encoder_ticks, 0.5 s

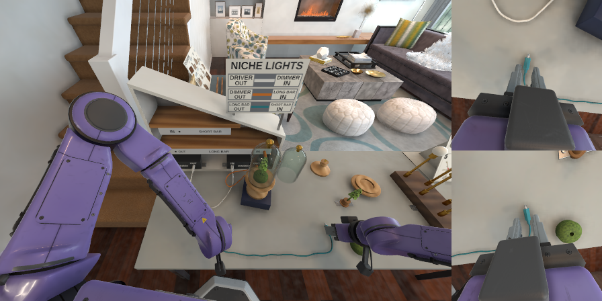R joints 158 55 -20 136 -123 -29 81, 374 -348 45, 35 4 -94, 12 -99 0, 26. L joints 117 7 45 136 -99 -68 159, 317 67 46, 35 5 -94, 13 -99 0, 24. Torso joints 759. Base. Camera 128 11 675, 68 9 -73, 14 -99 0
3850,2672,1822,3600,644,1715,2965,26,3385,2133,2561,3598,920,1280,3862,24,759,0,0,2048

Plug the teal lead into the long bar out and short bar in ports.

3756,2752,1886,3551,602,1674,2965,24,3331,2113,2523,3553,860,1292,3875,24,759,0,0,2048
